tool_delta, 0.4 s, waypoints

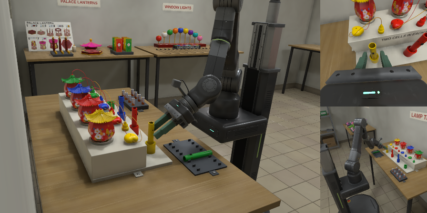R 3 377 800, -75 59 -28, -35 0 94, 38. Base. Camera 460, 2 34 94, 100 -5 0

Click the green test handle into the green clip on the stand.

R490491474500475497500 B500500500
